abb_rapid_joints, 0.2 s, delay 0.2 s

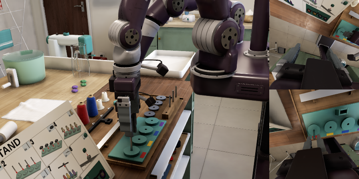R joints -56 61 17 66 1 36 55, 331 214 115, -2 -1 -100, 0 -100 1, 22. L joints 51 13 18 125 1 25 -41, 244 412 283, 0 -1 -100, 18 -98 1, 94. Torso joints 902. Base. Camera -40 1059 650, 35 -86 -38, -93 -36 -4
T_ROB_R: MoveAbsJ [-55.7,61.1,17.2,66.4,1.0,36.0,54.7], vmax, fine, tool0;
T_ROB_R: g_MoveTo 21.8;
T_ROB_L: MoveAbsJ [50.6,12.7,17.5,125.4,0.7,24.5,-40.9], vmax, fine, tool0;
T_ROB_L: g_MoveTo 94.0;
Set_torso [902.0];
Set_base [0.0,0.0,0.0];

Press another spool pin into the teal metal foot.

T_ROB_R: MoveAbsJ [-52.3,47.2,22.8,80.9,1.1,30.2,51.1], vmax, fine, tool0;
T_ROB_L: MoveAbsJ [50.6,12.7,17.5,125.5,0.7,24.5,-40.8], vmax, fine, tool0;
Set_base [-0.1,0.0,0.0];
